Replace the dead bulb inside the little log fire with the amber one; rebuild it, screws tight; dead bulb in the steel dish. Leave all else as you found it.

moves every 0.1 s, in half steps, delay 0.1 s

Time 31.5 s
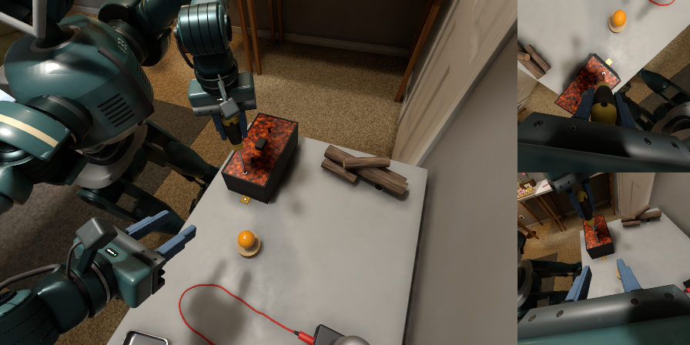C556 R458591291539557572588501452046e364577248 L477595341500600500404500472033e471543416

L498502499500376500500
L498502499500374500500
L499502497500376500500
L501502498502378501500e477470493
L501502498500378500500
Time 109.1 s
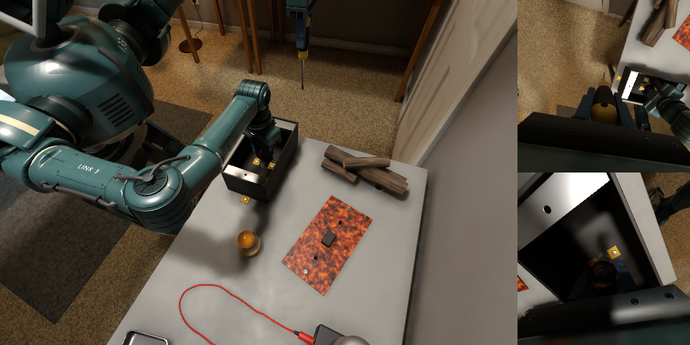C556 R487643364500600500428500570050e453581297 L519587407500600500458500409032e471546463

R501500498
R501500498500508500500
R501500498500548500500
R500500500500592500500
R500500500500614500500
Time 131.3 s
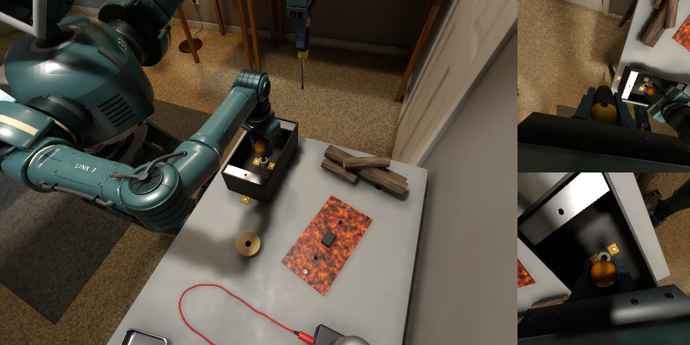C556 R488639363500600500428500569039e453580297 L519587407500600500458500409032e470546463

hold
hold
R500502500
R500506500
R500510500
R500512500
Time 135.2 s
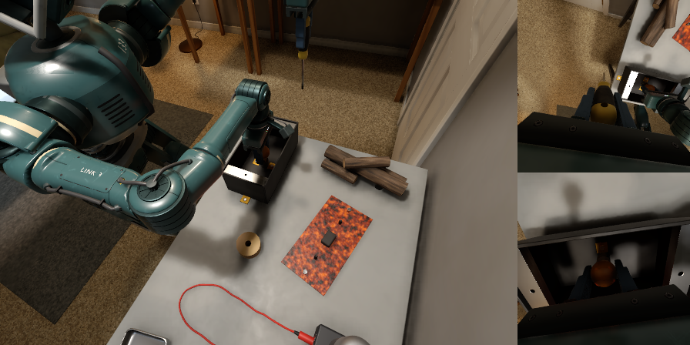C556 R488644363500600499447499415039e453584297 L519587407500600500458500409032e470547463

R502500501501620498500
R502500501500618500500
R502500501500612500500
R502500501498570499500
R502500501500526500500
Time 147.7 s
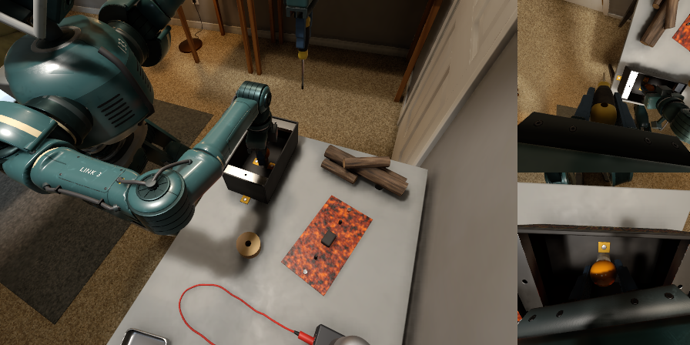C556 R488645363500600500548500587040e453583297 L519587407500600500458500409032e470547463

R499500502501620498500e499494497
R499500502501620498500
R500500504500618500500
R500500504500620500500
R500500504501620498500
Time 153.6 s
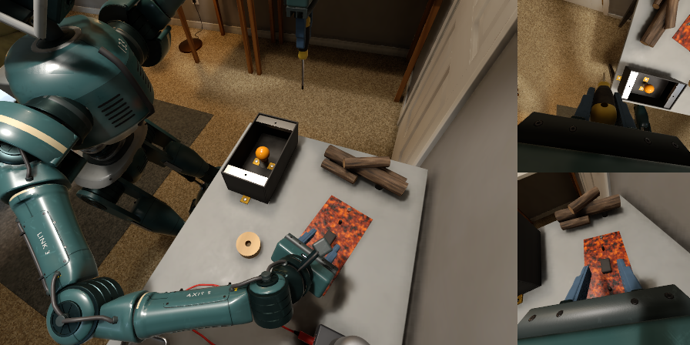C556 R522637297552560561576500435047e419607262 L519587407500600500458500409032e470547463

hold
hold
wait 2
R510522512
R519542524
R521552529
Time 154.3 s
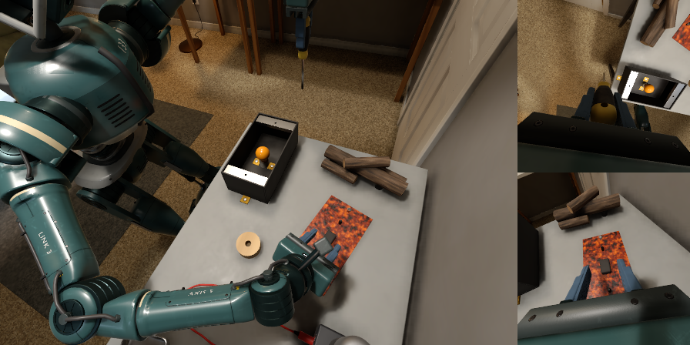C556 R525643300552560561576500435047e421609264 L519587407500600500458500409032e470547463

R519544524
R515536519
R511528513
R505516507500498500500
hold
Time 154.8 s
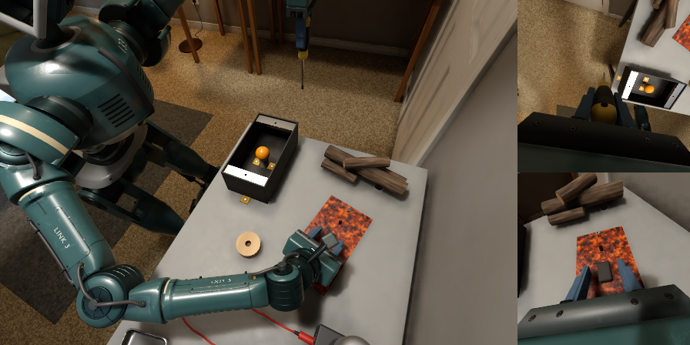C556 R528650304551560561577500436047e424612268 L519587407500600500458500409032e470547463

hold
R500500500500500500460
R500500500500500500460
R500500500500500500460
R500500500500500500467
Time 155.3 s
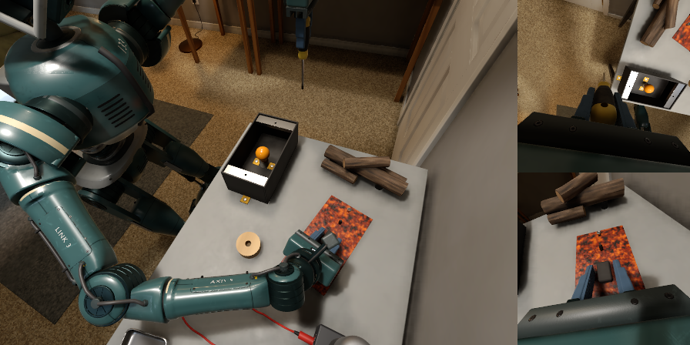C556 R528650304551560561577500436024e425612269 L519587407500600500458500409032e470547463

hold
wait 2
R500496500
R500492500
R500484500
R500482500
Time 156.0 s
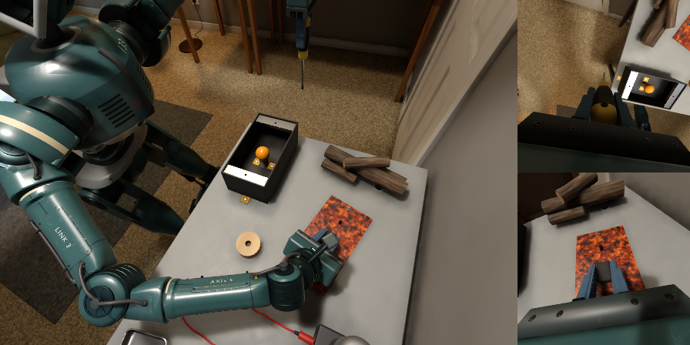C556 R528649304551560561577500436023e425612268 L519587407500600500458500409032e470547463

R500488500
R500494500
hold
hold
hold
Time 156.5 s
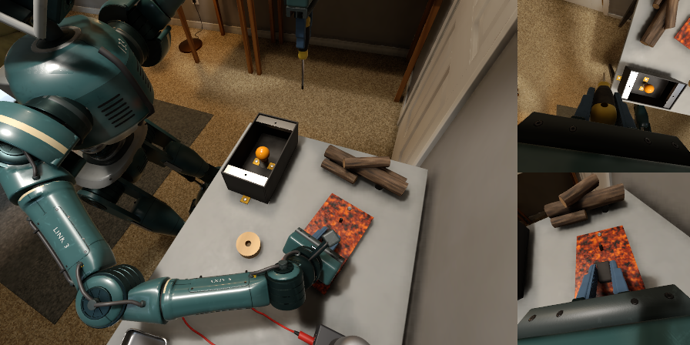C556 R528647304551560561577500436023e425611268 L519587407500600500458500409032e470547463

R499462502
R497424505
R488400519
R476400537500496500500
R462414561499492497500
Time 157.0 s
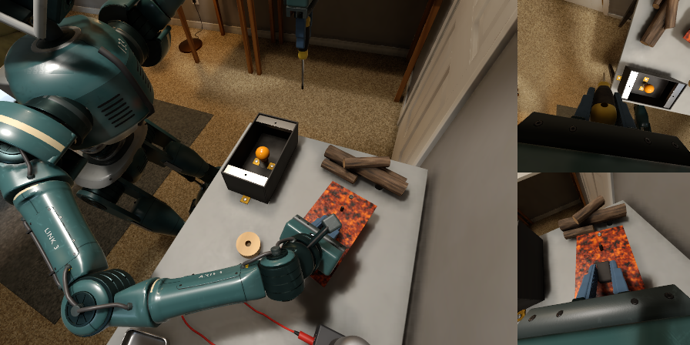C556 R525629308551560561577499436023e423604264 L519587407500600500458500409032e470547463

R449436582499490497500
R439464597498488499500
R436480602499486497500
R434494605501486498500
R434498605501486498500
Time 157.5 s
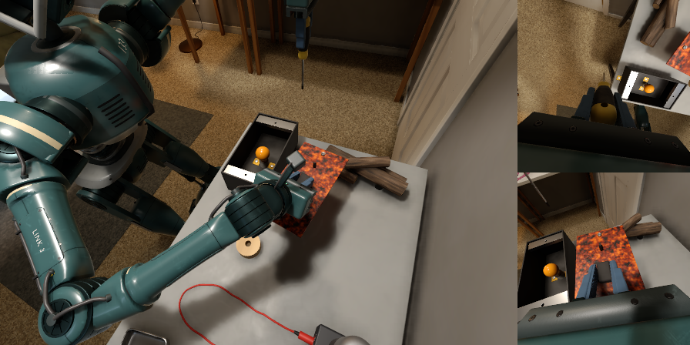C556 R510620332546560565583497445023e420602261 L519587407500600500458500409032e470547463

R431500606499484497500
R431498606499484497500
R434502601499486497500
R439506597499488497500
R457520566500492500500
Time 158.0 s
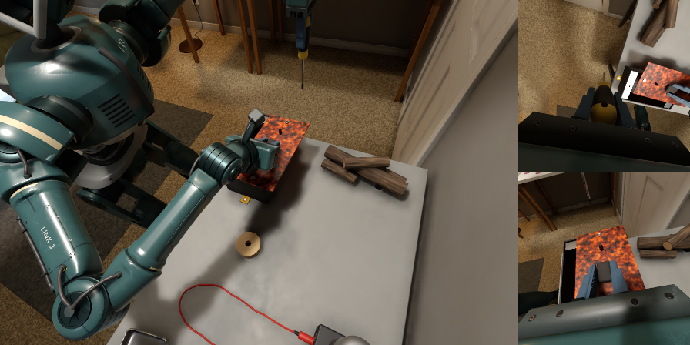C556 R493620360539560570589494456023e425604265 L519587407500600500458500409032e470547463

R478530534500496500500
R493522510e499506502
Re499498497
hold
R501500498
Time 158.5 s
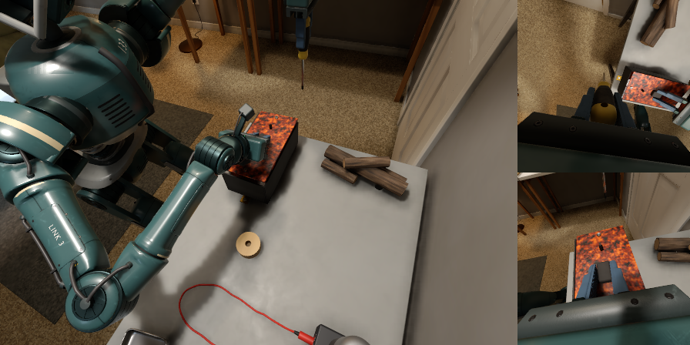C556 R490625364538560571590494457023e426605266 L519587407500600500458500409032e470547463

hold
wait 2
R500508500
R501514498500498500500
R501514498
R500510500
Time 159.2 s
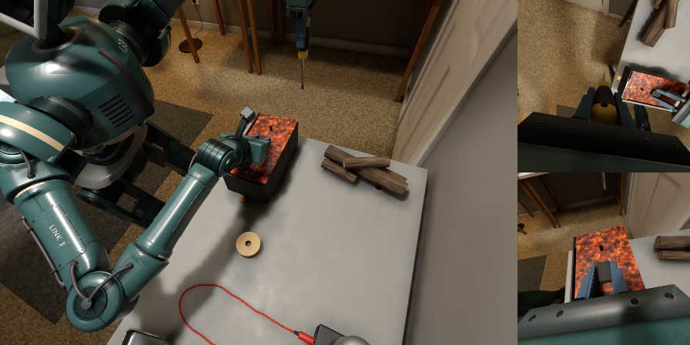C556 R490627364537560571591494458023e425606266 L519587407500600500458500409032e470547463

R500508500
R500506500
hold
hold
hold
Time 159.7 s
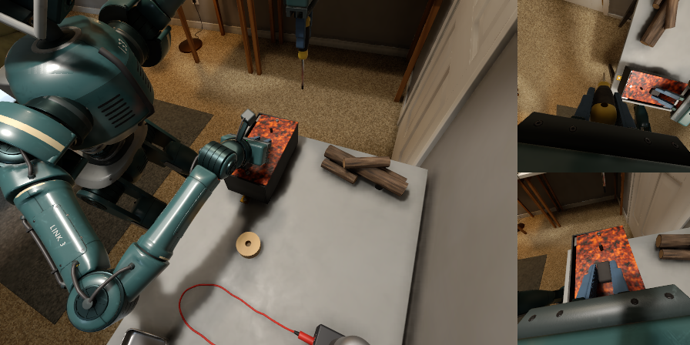C556 R490628364537560571590494458023e425607266 L519587407500600500458500409032e470547463

R498500499
hold
R496498503
R494498503
R494498503
R495500502
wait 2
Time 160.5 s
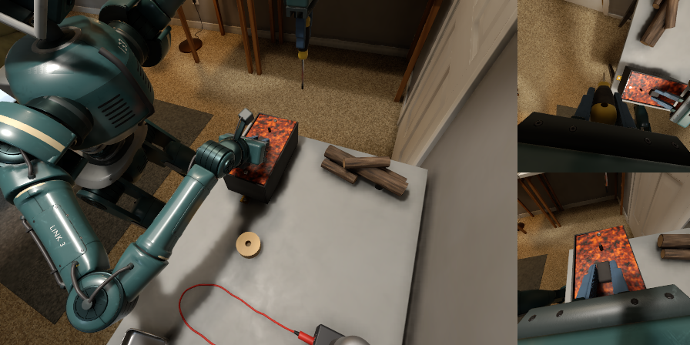C556 R489628364537560571590494458023e424607266 L519587407500600500458500409032e470547463

R500500500503500504500
R502502501503500506500
R503504499503500506500
R501504498502500505500
R501504498
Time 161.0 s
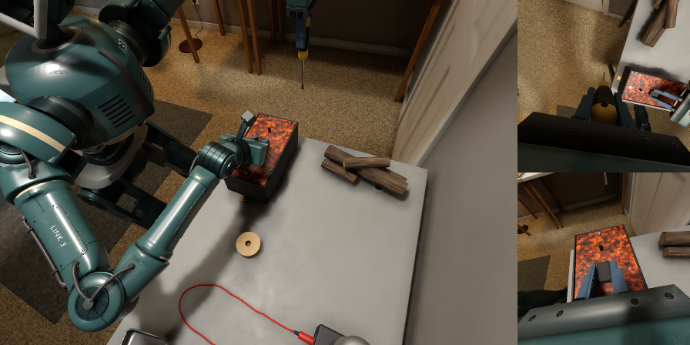C556 R489629364534560572591499458023e425607266 L519587407500600500458500409032e470547463

R500502500500500500500
hold
hold
R500502500500500500532
hold
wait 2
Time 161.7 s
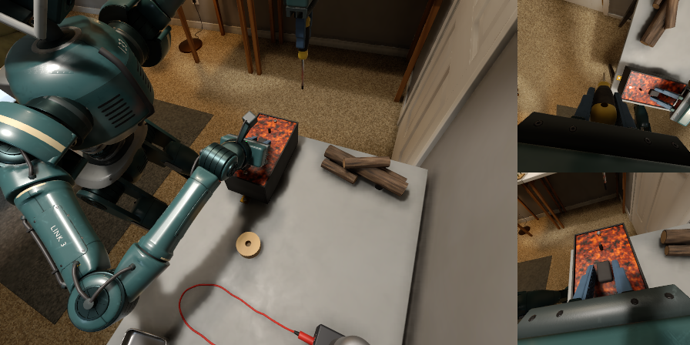C556 R489629364534560572591499458039e425608266 L519587407500600500458500409032e470547463

hold
hold
hold
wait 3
R497464492 L487496486500458500500
R493428483500504504500 L474494473500416500500
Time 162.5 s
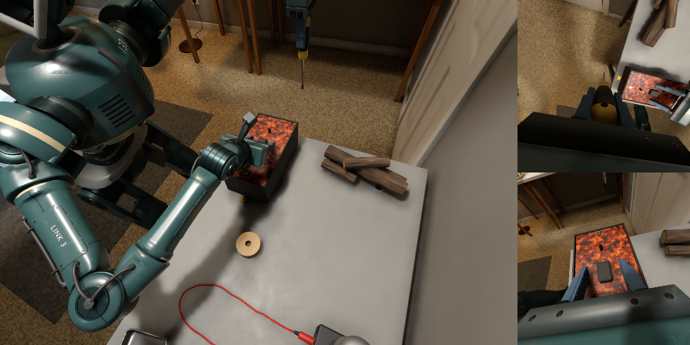C556 R489627364534560572591499458055e425607266 L518587406500600500468500405032e470546463

R486416461501518523500 L462494460501398498500
R481430445503536547500 L456500455500400500500e490470484
R476446429503554564500 L451502447500398500500
R472460420503566573500 L447504446500396500500
R472468416502572575500 L450508449500396500500
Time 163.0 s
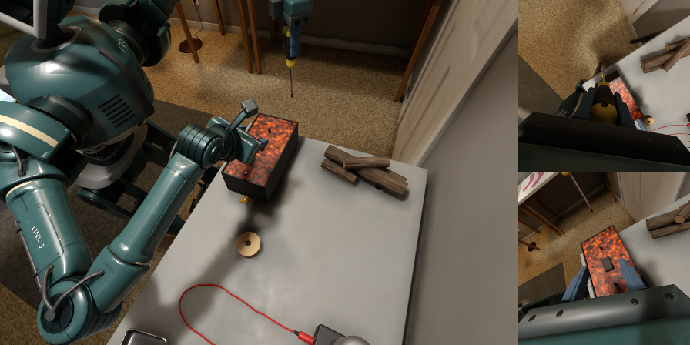C556 R483610349530573562562534429055e422593259 L506587394501600500557500418032e468539458

R474468415501576572500e479446480 L456512455500396500500
R473466414498582569500e476444481 L465518464500396500500
R471464413495586565500 L474522473500404500500
R470462410494588560500 L487514486499438502500
R470462410491590556500 L496506495499476502500
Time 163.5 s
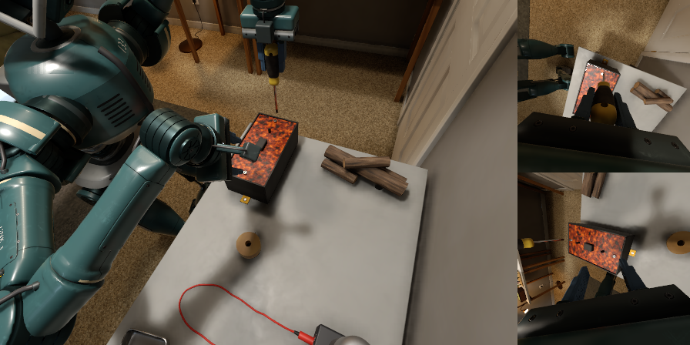C556 R476601328521587544482548414055e415580254 L498591386500600500598500482032e465533453

R471460408489592553500
R471458408485596546500
R469456407483598541500 L502498501500500500500
R468454409481598537500e477452497
R471452408477598531500e467434499 L500500500
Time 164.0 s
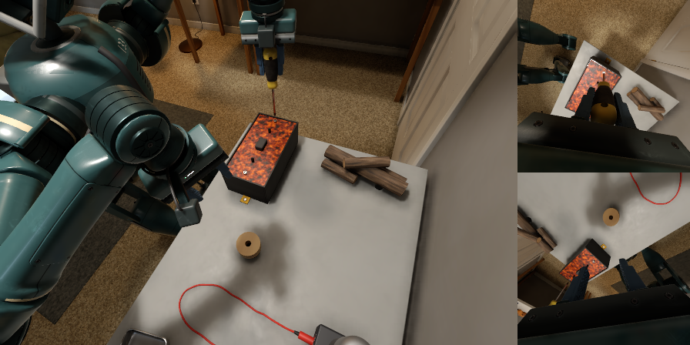C556 R468590304509597521409516461055e409569253 L498591385500600500599500487032e465533453

R471452413476594524500e461424502
R481470445485560515500e471448503
R493490478
hold
hold
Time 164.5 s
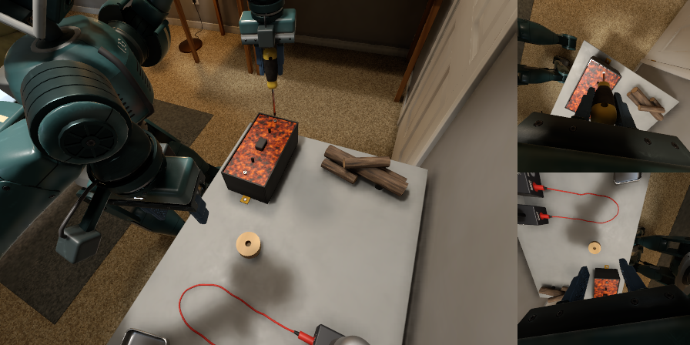C556 R463582290500600506401500513055e404559253 L498591385500600500599500487032e465534453

R499500502
hold
hold
hold
L499508497
L499514493
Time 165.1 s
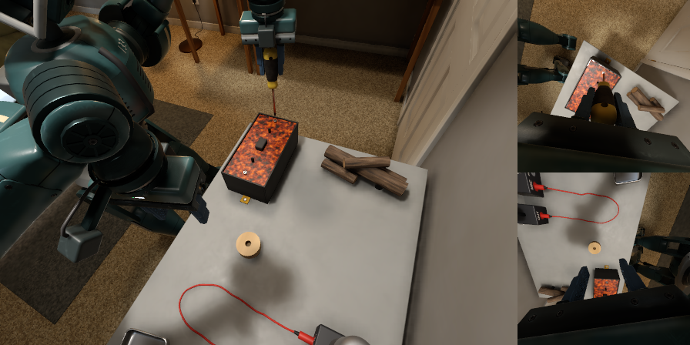C556 R463582290501600506401500513055e404559253 L498592385500600500599500487032e466534453

L499512493
L499506497
L500508500
L499512502
L500510500
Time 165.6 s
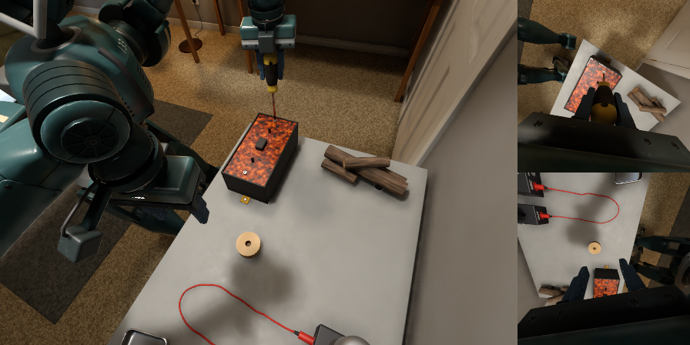C556 R463583290501600506401500513055e404559253 L498595384500600500599500487032e466535452

hold
hold
hold
hold
L497504501500548500500e504506502
L497504501500598500500
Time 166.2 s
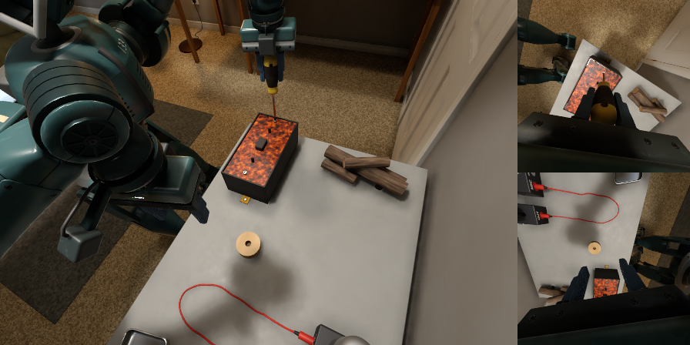C556 R463583290501600506401500513055e404559253 L498595384500600500599500484032e467535453

L497502501500620500500
L499504502499622502500
L499504502499622502500
L499502502499622502500e513524509
L499504502499620502500
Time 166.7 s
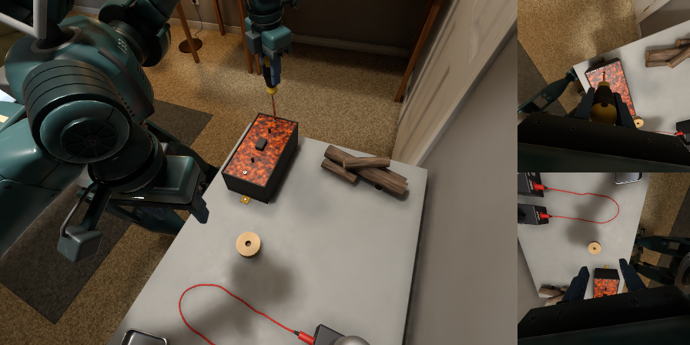C556 R463582290501600506401500513055e404559253 L497595385500600500522500403032e471542455

L499504502499622502500
L501504503499622502500
L501504503499622502500e510524507
L501504503499620502500
L502504501499620502500
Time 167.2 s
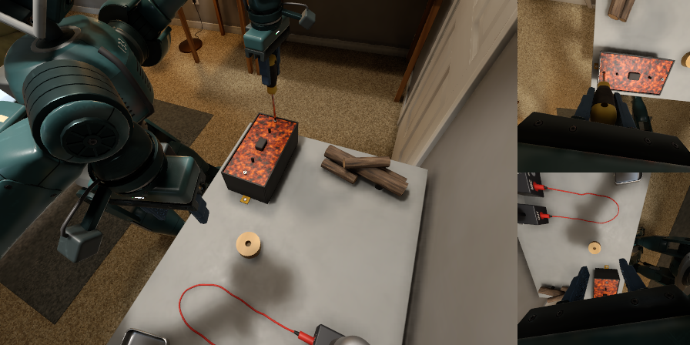C556 R463583290501600506401500513055e404559253 L498595385501600500423501437032e474548456

L502504501499622502500
L502504501499622502500e508520502
L500504500499622502500
L501504498499622502500
L501504498499620502500
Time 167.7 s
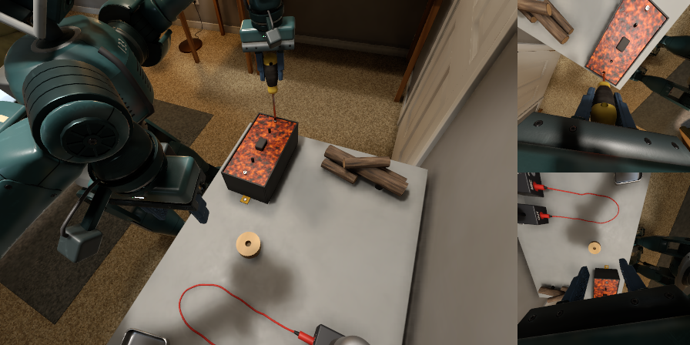C556 R463582290501600506401500513055e404559253 L498595386501600500409501541032e476553456

L501504498498620504500e506514497
L501504498500622504500
L501504498501624503500
L499504497499622502500
L499504497499622502500
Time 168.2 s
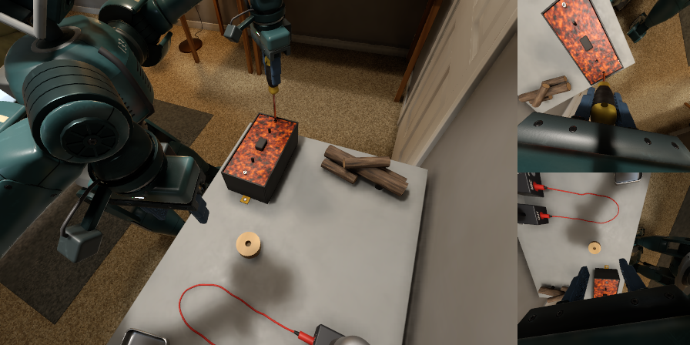C556 R463583290501600506401500513055e404559253 L498595385501600500484500599032e478558455

L499504497501622503500e501500498
L499504497501614503500e497492501
L498502499501574503500
L498502499499530502500
hold
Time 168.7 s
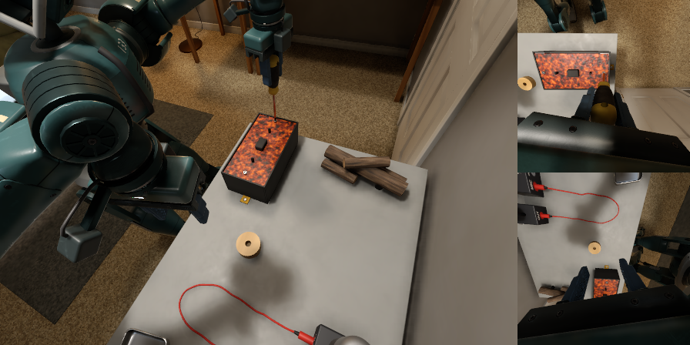C556 R463583290501600506401500513055e404559253 L498595385500600500566500576032e478558455

hold
L500494500
L500488500501490503500
L500488500502450501500
L502494501501406498500
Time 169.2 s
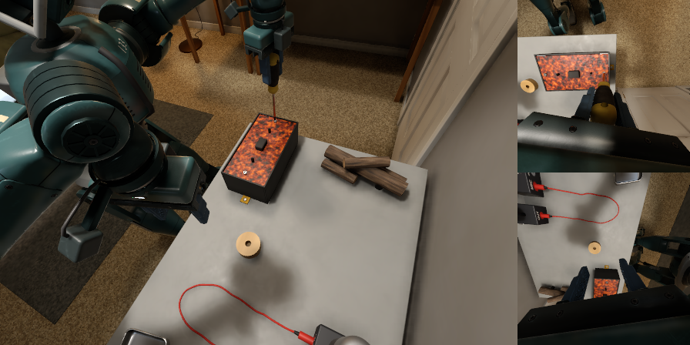C556 R463582290501600506401500513055e404559253 L498594385500600500555500584032e478557454

L501498503501382498500e491478504
L500500504500376500500
L501498503498378499500
L498500504500378500500
L498500504501376498500e489476503
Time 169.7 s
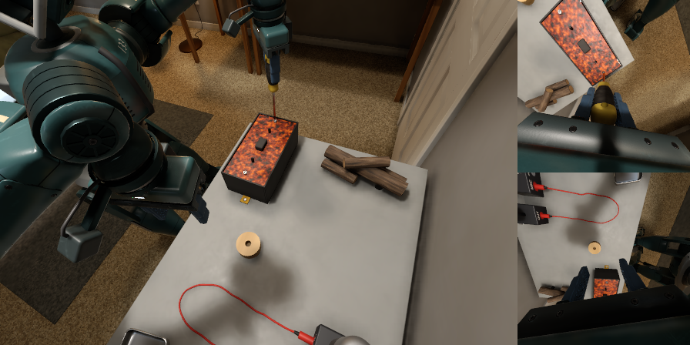C556 R463582290501600506401500513055e404559253 L498593386500600500441500581032e476553456

L497500501501376498500
L497498501500378500500
L497500501500378500500
L497500501500378500500e487474500
L496498498501376498500
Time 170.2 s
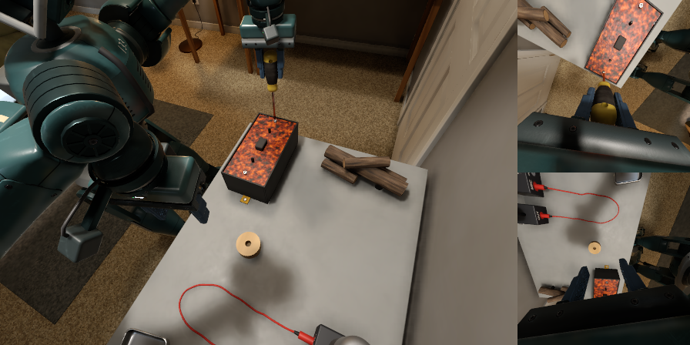C556 R463583290500600506401500513055e404559253 L498594386500600500400500494032e473547456

L496498498501376498500
L498500499500376500500
L498500499500376500500e487474495
L499500497500376500500
L499498497501376498500
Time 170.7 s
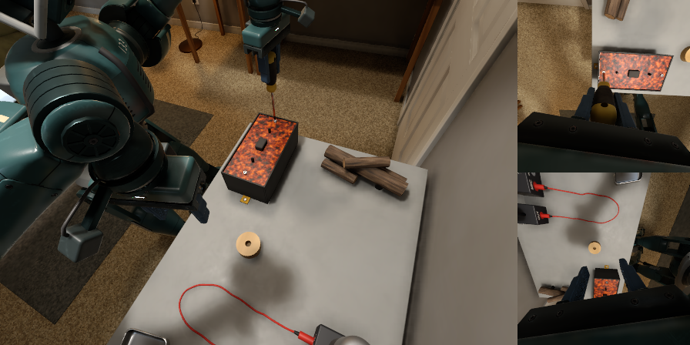C556 R463582290501600506401500512055e404559253 L497593385500600500462500408032e469540455

L500500496500376500500e484470487
L501500498502376501500
L501498498502378501500
L502498496501378498500
L503500499501384498500
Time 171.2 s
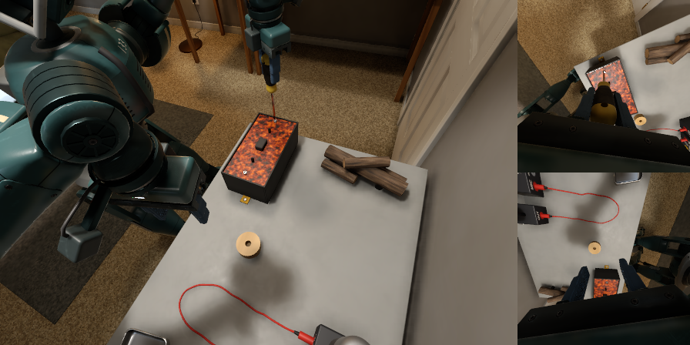C556 R463583290501600506401500513055e404559253 L497593384500600500567500426032e465533452

L501508498500428500500
L500512500500480500500
L499510502500544500500e506508505
L497504501499596502500e512520511
L498502504499618502500
